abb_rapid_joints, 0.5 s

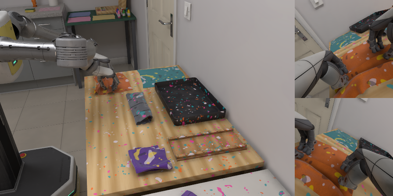R joints 82 48 -87 119 -138 69 -78, 551 -54 817, 4 16 -99, 100 1 4, 24, tips 15 31 134, 25 71 135, 7 72 135, -11 71 131. L joints 43 46 -64 134 19 -89 89, 541 94 816, 5 -15 -99, -100 -2 -5, 6, tips 17 -42 132, 25 -63 134, 7 -66 134, -11 -64 131. Torso joints 631. Base. Camera 528 -1284 1427, 16 86 -49, 98 -20 -4
T_ROB_R: MoveAbsJ [81.8,48.4,-86.9,118.5,-137.9,69.0,-77.6], vmax, fine, tool0;
T_ROB_R: g_MoveTo 24.0;
T_ROB_R: Set_thumb [15.4,31.3,133.8];
T_ROB_R: Set_index [24.6,71.0,135.2];
T_ROB_R: Set_middle [6.7,71.9,135.0];
T_ROB_R: Set_ring [-11.2,71.0,131.2];
T_ROB_L: MoveAbsJ [43.1,45.5,-64.1,133.8,18.9,-89.3,89.5], vmax, fine, tool0;
T_ROB_L: g_MoveTo 6.3;
T_ROB_L: Set_thumb [17.3,-41.9,131.7];
T_ROB_L: Set_index [24.5,-62.6,133.7];
T_ROB_L: Set_middle [6.7,-66.2,134.0];
T_ROB_L: Set_ring [-11.1,-63.9,131.3];
Set_torso [631.1];
Set_base [0.0,0.0,0.0];

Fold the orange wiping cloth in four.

T_ROB_R: MoveAbsJ [81.6,48.3,-87.0,118.5,-138.1,68.9,-77.5], vmax, fine, tool0;
T_ROB_R: g_MoveTo 0.0;
T_ROB_R: Set_thumb [17.1,51.4,127.7];
T_ROB_R: Set_index [23.4,59.0,132.3];
T_ROB_R: Set_middle [6.7,65.5,133.5];
T_ROB_R: Set_ring [-11.2,64.4,131.2];
T_ROB_L: MoveAbsJ [42.9,45.5,-64.1,133.7,19.0,-89.1,89.5], vmax, fine, tool0;
T_ROB_L: g_MoveTo 0.9;
T_ROB_L: Set_thumb [16.8,-45.5,131.1];
T_ROB_L: Set_index [24.5,-60.9,133.2];
T_ROB_L: Set_middle [6.7,-65.0,134.2];
T_ROB_L: Set_ring [-11.1,-61.4,131.2];
Set_base [0.0,0.1,0.0];
